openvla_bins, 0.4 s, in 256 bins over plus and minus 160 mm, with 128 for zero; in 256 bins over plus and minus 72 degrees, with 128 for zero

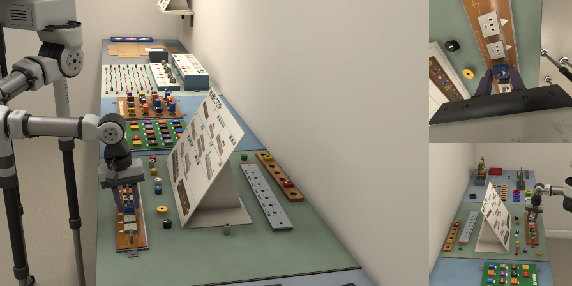R -232 166 1219, 10 90 41, -97 18 -15, 35. Base. Camera 670, 4 -92 -39

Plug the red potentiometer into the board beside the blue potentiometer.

128 116 122 128 128 128 97 128 128 128
